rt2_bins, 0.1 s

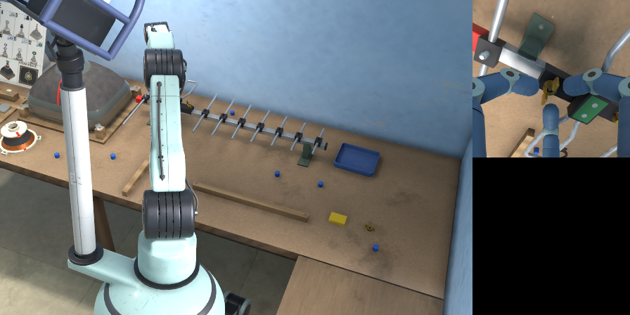R 530 330 820, 0 1 -100, 1 -100 -1, 28, tips 0 -22 132, 19 11 133, -19 11 133. Base. Camera -751 -471 1915, 68 28 -68, 38 -92 0

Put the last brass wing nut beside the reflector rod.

0 125 118 135 128 128 124 205 128 128 128 128 128 128 128 128 128 128 128 128
